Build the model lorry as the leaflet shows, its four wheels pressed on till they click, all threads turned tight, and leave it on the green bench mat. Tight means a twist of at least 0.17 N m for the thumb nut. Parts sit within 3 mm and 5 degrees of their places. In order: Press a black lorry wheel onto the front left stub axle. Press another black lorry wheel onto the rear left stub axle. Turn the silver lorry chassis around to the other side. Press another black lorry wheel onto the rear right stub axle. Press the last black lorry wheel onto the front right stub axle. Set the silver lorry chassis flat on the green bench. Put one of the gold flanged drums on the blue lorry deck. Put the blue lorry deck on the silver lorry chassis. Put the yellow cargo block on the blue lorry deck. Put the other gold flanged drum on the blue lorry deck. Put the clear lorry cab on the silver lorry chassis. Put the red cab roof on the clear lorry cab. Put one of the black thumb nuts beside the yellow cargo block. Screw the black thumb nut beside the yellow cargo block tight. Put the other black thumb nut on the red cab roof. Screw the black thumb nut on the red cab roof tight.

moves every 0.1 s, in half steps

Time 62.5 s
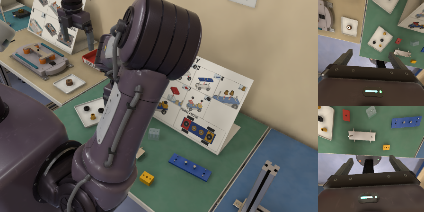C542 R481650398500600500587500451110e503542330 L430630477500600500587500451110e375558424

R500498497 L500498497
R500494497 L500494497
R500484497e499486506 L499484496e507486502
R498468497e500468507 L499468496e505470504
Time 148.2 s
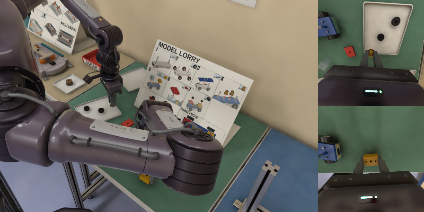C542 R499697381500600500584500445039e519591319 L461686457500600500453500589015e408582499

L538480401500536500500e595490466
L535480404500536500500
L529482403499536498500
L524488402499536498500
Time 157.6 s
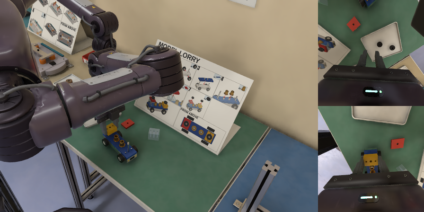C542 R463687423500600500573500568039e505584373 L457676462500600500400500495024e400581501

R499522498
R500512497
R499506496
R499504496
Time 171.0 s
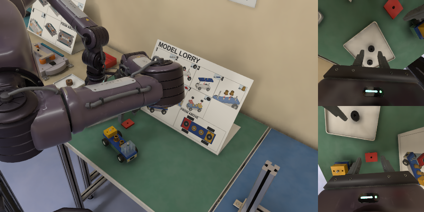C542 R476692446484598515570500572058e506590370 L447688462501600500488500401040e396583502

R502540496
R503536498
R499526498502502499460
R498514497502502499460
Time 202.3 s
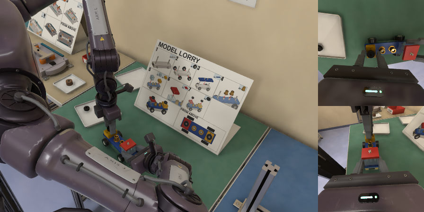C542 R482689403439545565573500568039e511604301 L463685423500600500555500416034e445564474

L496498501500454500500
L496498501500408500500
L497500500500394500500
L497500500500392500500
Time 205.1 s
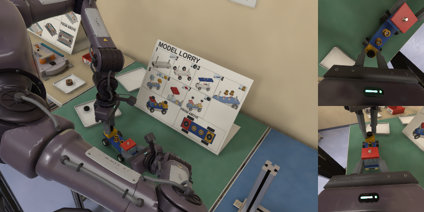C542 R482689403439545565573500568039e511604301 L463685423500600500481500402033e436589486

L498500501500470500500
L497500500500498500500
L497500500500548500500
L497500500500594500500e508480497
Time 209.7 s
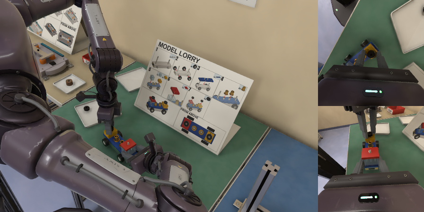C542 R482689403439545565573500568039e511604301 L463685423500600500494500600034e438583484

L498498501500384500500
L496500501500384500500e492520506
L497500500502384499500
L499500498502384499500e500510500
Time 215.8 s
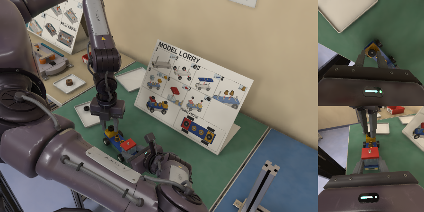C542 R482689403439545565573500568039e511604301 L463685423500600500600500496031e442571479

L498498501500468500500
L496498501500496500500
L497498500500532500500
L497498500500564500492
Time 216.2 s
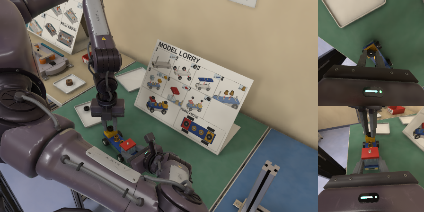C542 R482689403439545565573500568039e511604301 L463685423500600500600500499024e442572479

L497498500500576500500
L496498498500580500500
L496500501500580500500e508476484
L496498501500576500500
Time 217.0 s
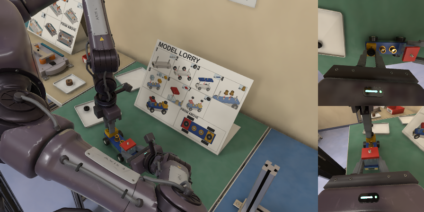C542 R482689403439545566573500568039e511604301 L463685423500600500557500418024e445564474

L500498500500508500500
hold
hold
L499498498500502500510
hold
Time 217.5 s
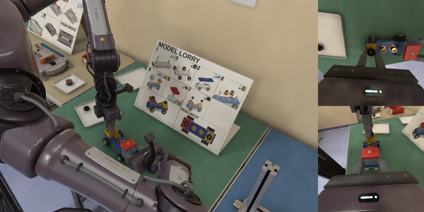C542 R482689403439545566573500568039e511604301 L463685423500600500554500416024e445564474

hold
hold
L498500501
hold
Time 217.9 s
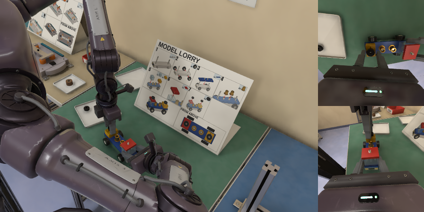C542 R482689403439545566573500568039e511604301 L463685423500600500554500416034e445564474

hold
hold
hold
L496482501
L496464501499494498500
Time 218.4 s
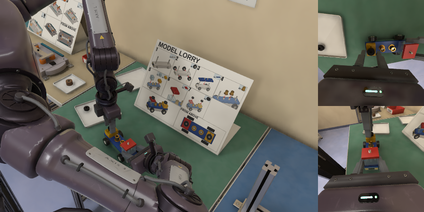C542 R482689403439545565573500568039e511604301 L463683423500600500554500416034e444563474

L490460510499472498500
L482468519500448500504
L478484524500430500500
L474500529500418500505
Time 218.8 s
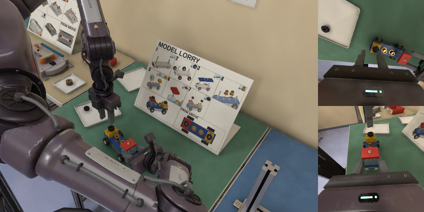C542 R482689403439545566573500568039e511604301 L460677428500600500585499447034e438561480

L473508530500414500500e460548547
L473510530500412500500e456554548
L474508532500412500500e458538537
L474508529500414500500
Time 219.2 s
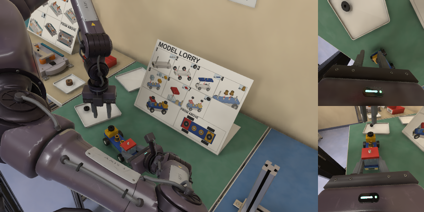C542 R482689403439545565573500568039e511604301 L454679435500600500599500512039e428569490

L474508529500414500500
L473508530500414500500e447538533
L474508529500414500500e450536527
L473510530501414502500e453528520
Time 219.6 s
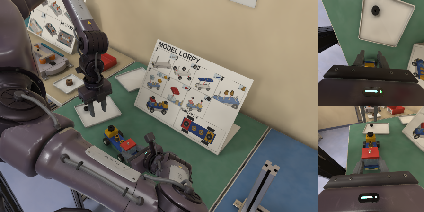C542 R482689403439545565573500568039e511603301 L449681441500600500570500571039e417576496

L474508529501414502500e452518519
R497498500 L474506529500412500500e454516515
L474508529502412499500e452510513
L474510529502414499500e453510510
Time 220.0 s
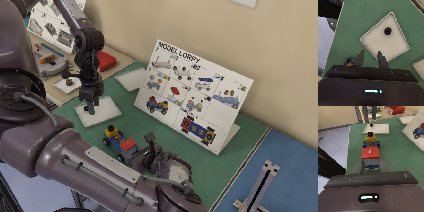C542 R482689403439545565573500568039e511604301 L443684448500600500510500599039e405580500

L474508529500414500500
L474508529500414500500
L474508529500414500500
L474508529500414500500
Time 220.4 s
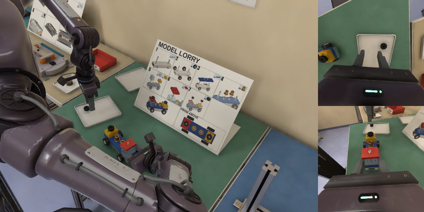C542 R482689403439545565573500568039e511604301 L438686455500600499446501584039e393583502

L474508529500414500500
L476508528501414502500
L476508528501418502500
L478506524502428499500
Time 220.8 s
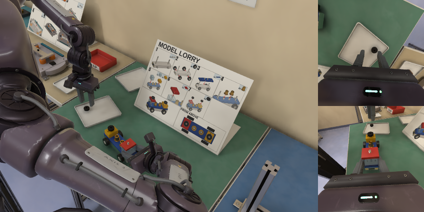C542 R482689403439545565573500568039e511604301 L434687460500600500409500542039e381585501

L483504518502444499500
L488502511500462500500
L492502506500480500500
hold
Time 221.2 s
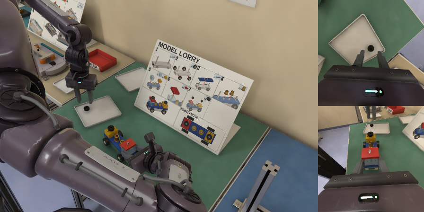C542 R482689404439545565573500568039e511604301 L431688464500600500401500511039e376586500

hold
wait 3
L500498497
hold
hold
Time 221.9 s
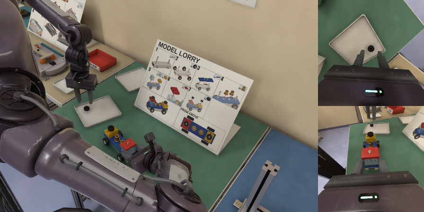C542 R482689404439545565573500568039e511604301 L431688463500600500401500512039e376586501

hold
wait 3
L497510500
L497524500
L498532497
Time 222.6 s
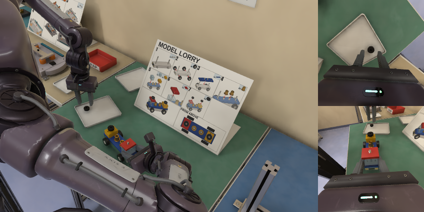C542 R482689404439545565573500568039e511604301 L431692463500600500401500512039e377587501

L496536498
L497534500
L499526498500500500461
L499512498
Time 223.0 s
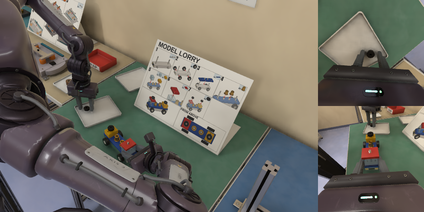C542 R482689404439545565573500568039e511604301 L431699463500600500401500512039e380589501

L499502498500502500500
hold
L499498498500500500500
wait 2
L499482498
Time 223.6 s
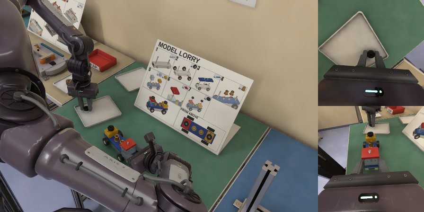C542 R482689404439545565573500568039e511604301 L431699463500600500401500512024e380589501

L502464496502496499500
L514454479502484499500
L532452456500472500500
L551458439500460500500
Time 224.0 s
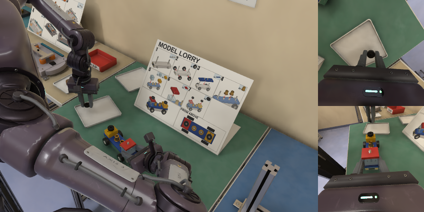C542 R482689404439545565573500568039e511604301 L435690459501600500400501500024e384588501

L562468426498452501500e622496496
L563474420498450501500e630500483
L563474420500448500500e625498473
L563474420500446500500e626482461
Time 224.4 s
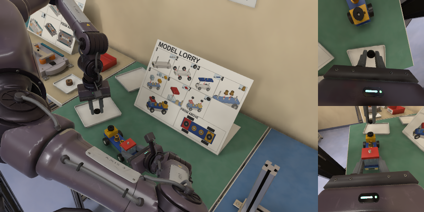C542 R482689404439545565573500568039e511604301 L449683442500600500407500463024e411587499

L564472422500446500500e621466449
Re502500506 L563474420500448500500e608470441
L563476420500448500500e595474436
L564480422499448498500e582476433
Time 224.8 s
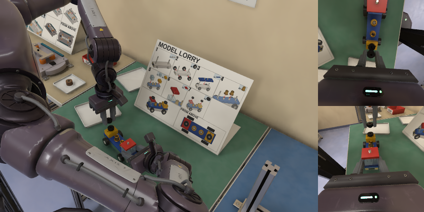C542 R482689404439545565573500568039e511604301 L464678424500600500429500430024e436581486

L564484422499448498500e573486430
L561488424500450500500e566486425
L555494431500454500500e556490428
L540498447499464498500
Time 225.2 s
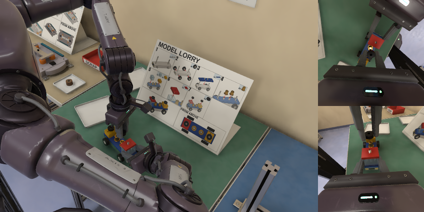C542 R482689403439545565573500568039e511604301 L478675408499600500460500408024e451577469

L526498465499476498500
L511498484
hold
hold
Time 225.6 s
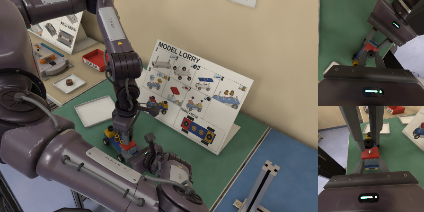C542 R482689403439545565573500568039e511604301 L482675403500600500470500405024e454578465

L497500502500498500500
hold
hold
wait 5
L497498502
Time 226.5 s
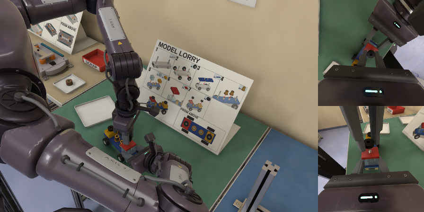C542 R482689403439545565573500568039e511604301 L482675403500600500471500404024e454579465

hold
hold
hold
L497506502
L496512505
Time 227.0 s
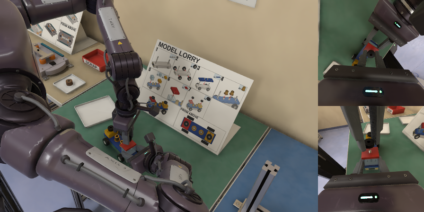C542 R482689403439545565573500568039e511604301 L482676403500600500471500404024e454579465

L496512505
L497508502
L497506500
L497506500
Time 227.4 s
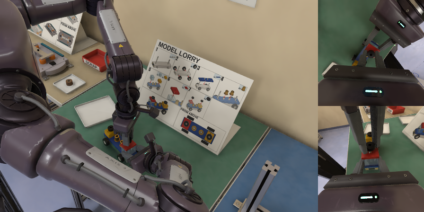C542 R482689403439545565573500568039e511604301 L482678404500600500471500404024e454580465

L497506500
L496506501502508499500
L497504502502550499500
L497502502500594500500e504472489
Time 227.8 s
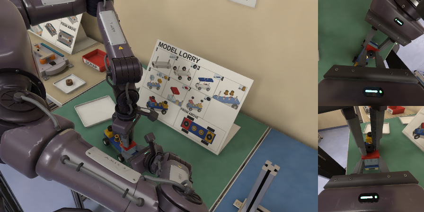C542 R482689403439545565573500568039e511604301 L482679403500600500455500410024e454580465

L497500502500614500500
L497500502502618499500
L497500502500616500500e504464482
L497500502500616500500
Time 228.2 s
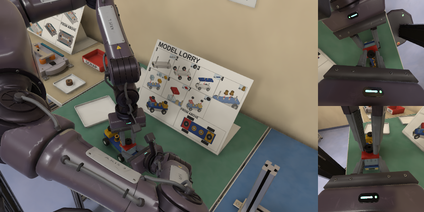C542 R482689403439545565573500568039e511604301 L482679404500600500403500478024e455572461

L497500502502616499500
L497500502500616500500e504464475
L497500502500616500500
L497500502500618500500
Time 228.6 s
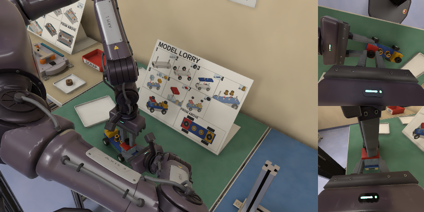C542 R482689403439545565573500568039e511604301 L482679404500600500422500562024e456564457

L497500502500618500500e502464469
L497500502500616500500
L497500502502616499500
L497500502502616499500e499478476
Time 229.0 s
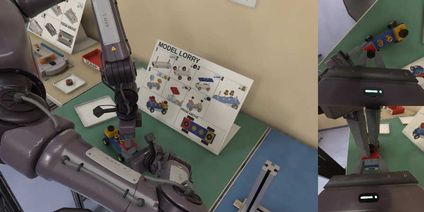C542 R482689403439545565573500568039e511604301 L482680404500600500500500600024e456556450

L497500502500616500500e499488486
L497498502500616500500e501498494
L497498502502618499500e502506503
L497500502502618499500e502508503
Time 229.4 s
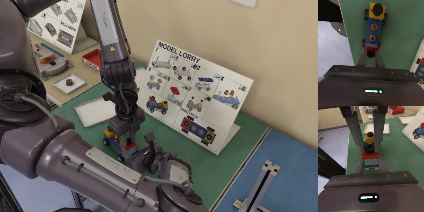C542 R482689404439545565573500568039e511604301 L482680404500600500578500562024e456555449

L497498502500616500500e500500497
L497498502500616500500e500500497
L497498502502616499500e501504502
L497498502502616499500e502502499
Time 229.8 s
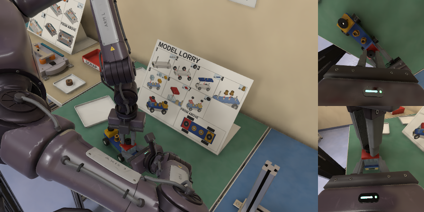C542 R482689404439545565573500568039e511604301 L482680404500600500597500478024e456555449

L497498502500618500500e501500494
L497498502502608499500
L497498502502566499500
hold
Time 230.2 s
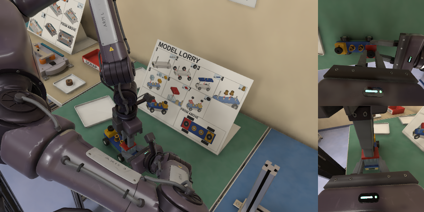C542 R482689404439545565573500568039e511604301 L482680404500600500557500418024e455553446

L498498504500504500500
hold
hold
L497498500500500500500
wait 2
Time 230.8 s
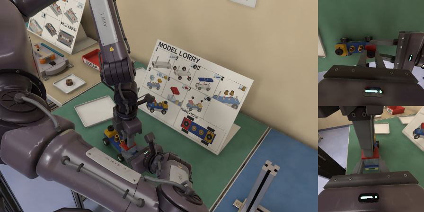C542 R482689404439545565573500568039e511604301 L482680404500600499555500417024e455553446

hold
L497498502500498500510
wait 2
L497498502502498499500
hold
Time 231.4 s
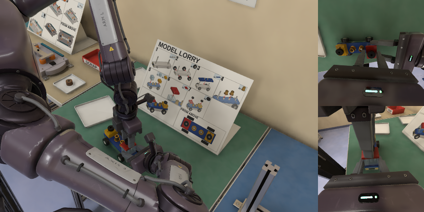C542 R482689403439545565573500568039e511604301 L482679404500600500556500417034e455552446

L497500500500492500500
L497500500500452500500
L497498500500410500500
L498498501500392500500
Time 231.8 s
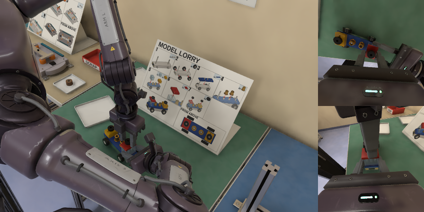C542 R482689403439545565573500568039e511604301 L482679404500600500587500452034e456556449

L498500501500390500500
L497500500500388500500
L497498500499388498500
L496498501500388497500e500532523
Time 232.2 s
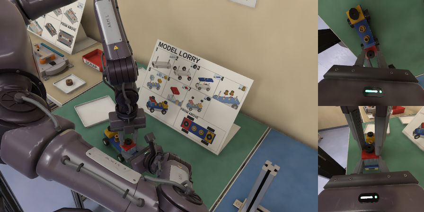C542 R482689403439545565573500568039e511604301 L482679404500600500594500535034e456564457

L496500501500390500500
L498500501500390500500
L498500501500388500500
L497498500500388500500
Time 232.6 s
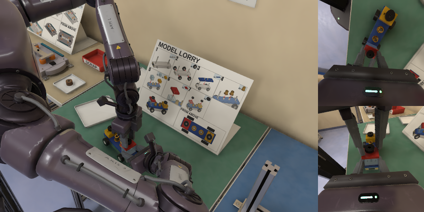C542 R482689403439545565573500568039e511604301 L482680404500600500535500594034e455572461

L496498501500388500500e499530508
L496500501500388500500
L497500500500390500500
L498500501502390499500
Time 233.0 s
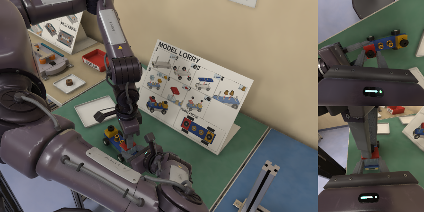C542 R482689403439545565573500568039e511604301 L482680404500600500452500588034e454579465

L498498501502388499500
L497498500500388500500e498510504
Re502500503 L496500501500390500500e502498499
Re502498503 L497498500500388500500e502494496
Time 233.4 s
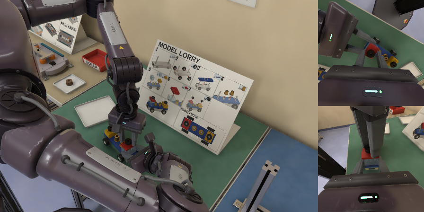C542 R482689403439545565573500568039e512603301 L482680404500600500402500520034e454582466

L497498500500388500500e500500500
L497498500500390500500e500504503
L496500501500388500500e500502503
Re501502504 L496500501500388500500e502498499
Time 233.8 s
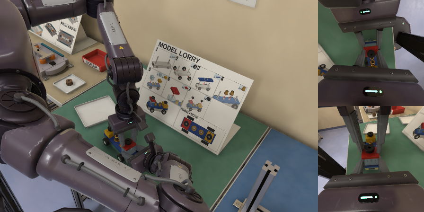C542 R482689403439545565573500568039e512603301 L482680404500600500415500448034e454582466

Re500504503 L497498500500394500484e500498497
L498498501500414500500
L498498501500440500500
L496500501500468500500
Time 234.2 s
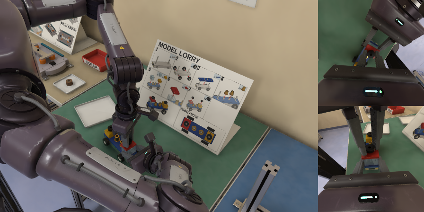C542 R482689403439545565573500568039e511604301 L482679404500600500467500406024e454584466

L497500502502498499500
L497500502502548499500e503480498
L497500502500594500492
L497500502500614500500
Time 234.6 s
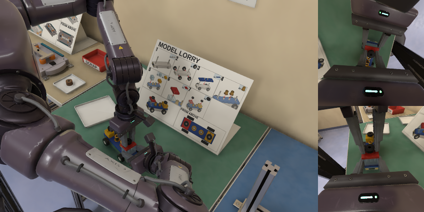C542 R482689403439545565573500568039e511604301 L482680404500600500428500431023e454581465

L497500502500618500500e504464489
L497500502500618500500
L497500502500616500500
L497498502500616500500e504464479
